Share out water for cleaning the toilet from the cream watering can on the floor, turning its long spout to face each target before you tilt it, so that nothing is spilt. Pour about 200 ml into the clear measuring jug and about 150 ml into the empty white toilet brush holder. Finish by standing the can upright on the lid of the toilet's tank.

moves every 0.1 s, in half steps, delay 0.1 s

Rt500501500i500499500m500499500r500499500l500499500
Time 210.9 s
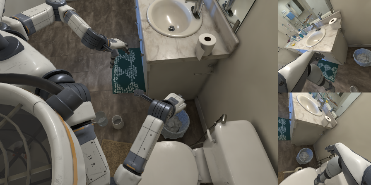C560 R528662321500600501564499577096t515488623i521606624m504606625r487607622l472604602e480623244 L473657388499600500436499423096t515512623i521394624m504394625r487393622l472396602e409609419

Rt500512501i500488501m500488500r500488500l500491505 L496500507
Rt500511501i500487501l500492504 L487500514
Rt500515501i500487501m500488500r500489500 L475500531
Rt500513500i500488500m500488500r500489500l501490504 L461500548
Rt500513500i500489500m500488500r500488500l500487502 L447500562
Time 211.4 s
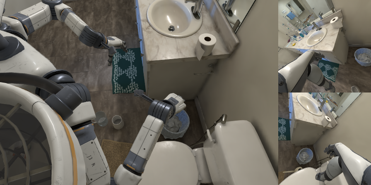C560 R528662321500600501564499577075t515502624i521591626m504593625r488594622l472594608e480623244 L469657393500600500436500423096t515512623i521394624m504394625r487393622l472396602e405608421

Rt500512500i500490500m500488500r500488500l500487501 L439500574e397480522
Rt500505500i500496500m500495500r500494500l500495500 L436498577
Rt500503500i500495500m500495500r500495500l500498499 L433498581
Rt500498500i500499500m500499500r500496500 L433500581
Rt500508499i500494499m500497499r500497500 L435500579
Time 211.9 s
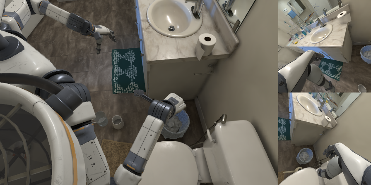C560 R528662321500600501564499577050t515514624i521579626m504580625r488580622l473581609e480623244 L451657413500600499436499423096t515512623i521394624m504394625r487393622l472396602e377604425

Rt500500499i500499500m500499500 L434500581
Rt501511498i500494499m500496499 L434500581
Rt500498500i500501500m500499500 L433498581
L435498579
L438500576
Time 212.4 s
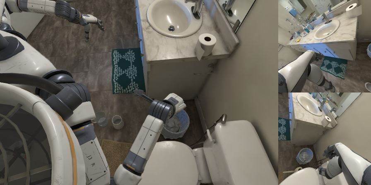C560 R528662321500600501564499577041t515520623i521575625m504577625r488578622l473580609e480623244 L433657435500600499436499423096t515512623i521394624m504394625r487393622l472396602e351600418

Rt500498501 L444500565
Ri500501500 L457500551502500501500
L471500535
L485500518
hold
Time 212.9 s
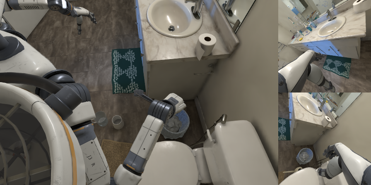C560 R528662321500600501564499577046t515516625i521577625m504577625r488578622l473580609e480623244 L422657449500600500436500423096t515512623i521394624m504394625r487393622l472396602e342597412

hold
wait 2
R499504502
R497508503501502504500
R494512504500504506500
R492518506501504509500e500512506
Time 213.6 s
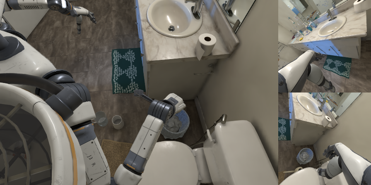C560 R528663322500600501564500577046t515516625i521577625m504577625r488578622l473580609e480623244 L421657450499600500436500423096t515512623i521394624m504394625r487393622l472396602e341597411

R491522508501504511500e499518508
R488528511501506511500e502518511
R485532514500508513500e504518512
R482536517501508517500e506520515
R478538520500508519500e505522516
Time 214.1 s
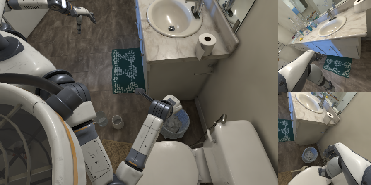C560 R525669324489599501568507573046t515516625i521577625m504577625r488578622l473580609e481627246 L421657450499600500436500423096t515512623i521394624m504394625r487393622l472396602e341598411

R473542523500508519500e506522519
R470544526498508518500e507524522
R465546528497508520500e508526526
R463548530495506520500
R459548533494506519500
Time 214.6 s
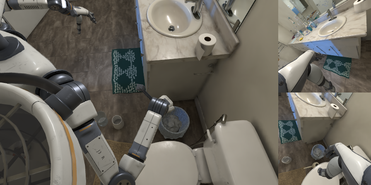C560 R516681331471596501571521567046t515516625i521577625m504577625r488578622l473580609e483633252 L421657450499600500436500423096t515512623i521394624m504394625r487393622l472396602e341597411

R457548534491506520500
R454546535491504520500e516522535
R450548534490502518500e519518536
R449546531487502514500e519518538
R450544529485502512500e517518542
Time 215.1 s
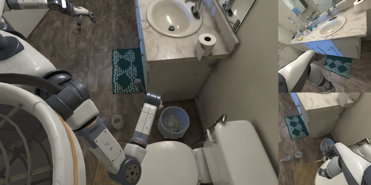C560 R503694339454589495568539562046t515516625i521577625m504577625r488578622l473580609e487640262 L421657450499600500436500423096t515512623i521394624m504394625r487393622l472396602e341597411

R452542528484500509500e519514542
R454540524481498506500e521512545
R460538518480498502500e523510546
R464538513480498497500e523506546
R470536509479496495500e522502548
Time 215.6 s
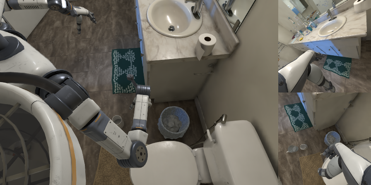C560 R490706346447583480565554554046t515516625i521577625m504577625r488578622l473580609e493644274 L421657450499600500436500423096t515512623i521394624m504394625r487393622l472396602e341597411

R479534506480496491500e524500548
R489532501479496487500e524496546
R497530495480496483500e523494546
R507526492482496479500e521490543
R517524489481496476500e521488543
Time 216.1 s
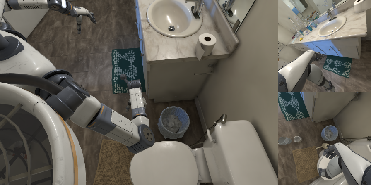C560 R486715346457582462569557545046t515516625i521577625m504577625r488578622l473580609e499643287 L421657450499600500436500423096t515512623i521394624m504394625r487393622l472396602e341597411

R527520488481496475500e521486543
R536516487484496471500e521484539 L500500500
R544510488487496470500e519482536
R551506488489496469500e518480534
R554502489489496469500e517480531
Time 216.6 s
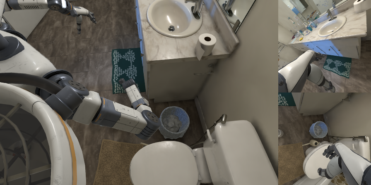C560 R495720342479583448580545539046t515516625i521577625m504577625r488578622l473580609e504639298 L421657450499600500436500423096t515512623i521394624m504394625r487393622l472396602e341597411

R559496488491498470500e517478531
R558492490493498470500e514478526
R558490492495496471500e513480523
R555488493495496471500e511482523
R553484495496498473500e510482520
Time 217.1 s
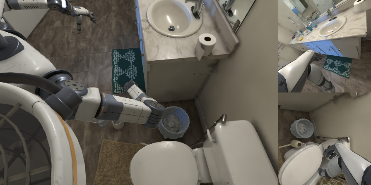C560 R512719339504581442589523539046t515516625i521577625m504577625r488578622l473580609e509634306 L421657450499600500436500423096t515512623i521394624m504394625r487393622l472396602e341597411

R548484495497498478500e509482516
R544484496498498480500e506486513
R537486498499498483500e505488510
R530488498498498487500e505490510
R522492499499498489500e504492508
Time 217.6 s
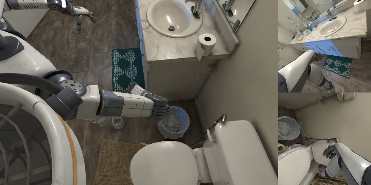C560 R525714338522577440591505540046t515516625i521577625m504577625r488578622l473580609e511629310 L421657450499600500436500423096t515512623i521394624m504394625r487393622l472396602e341597411

R513494498500500494500
R506496500
hold
hold
hold
R500504500 L500502500
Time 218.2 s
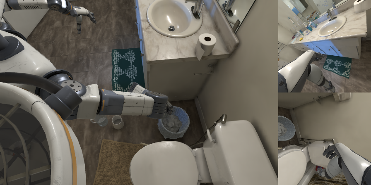C560 R529713338526576440591500540046t515516625i521577625m504577625r488578622l473580609e511628311 L421657450499600500436500423096t515512623i521394624m504394625r487393622l472396602e341597411

R500508500e499508502 L500508500e498504499
R500516500e500516500 L500516500e498512499
R500522500e502524501 L500522500e498520499
R500528500e500528500 L500528500e498528499
R500532500e500534500 L500532500e498534499
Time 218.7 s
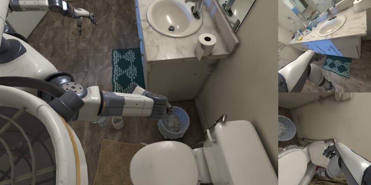C560 R529716338526576440591500540046t515516625i521577625m504577625r488578622l473580609e511631311 L421660450499600500436500423096t515512623i521394624m504394625r487393622l472396602e341600412

R500538500e500540500 L500540500e498538499
R500546500e499544502 L500544500e500542500
R500550500e497546503 L500550500e500544500
R500550500e495548503 L500550500e500544500
R500544500e497544501 L500544500e500540500
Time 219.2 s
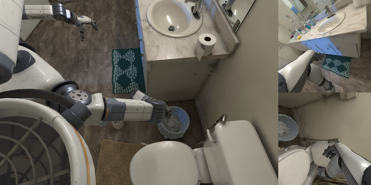C560 R529728337526576440591500540046t515516625i521577625m504577625r488578622l473580609e511642311 L421672450499600500436500423096t515512623i521394624m504394625r487393622l472396602e341611412

R500538500e500540500 L500538500e500538500
R500538500e500540500 L500538500e498540499
R500538500e500540500 L500540500e500540500
R500538500e500540500 L499540502e498540499
R500540500e499540502 L500540500e500538500
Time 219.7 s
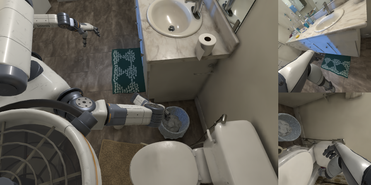C560 R529739338526576440591500540046t515516625i521577625m504577625r488578622l473580609e511653311 L421683450499600500436500423096t515512623i521394624m504394625r487393622l472396602e341622412

R500540500e499538502 L500538500e498536499
R500538500e500538500 L500536500e498538499
R500536500e500538500 L500538500e498538499
R500536500e500538500 L500538500e500538500
R500538500e500538500 L500538500e500538500
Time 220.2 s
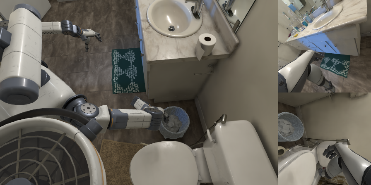C560 R529750338526576440591500540046t515516625i521577625m504577625r488578622l473580609e511664311 L421694450499600500436500423096t515512623i521394624m504394625r487393622l472396602e341632412

R500538500e500540500 L500538500e500538500
R500540500e500540500 L500538500e498538499
R500540500e500540500 L500538500e498540499
R500540500e500540500 L500540500e498540499
R500538500e500540500 L500540500e500538500
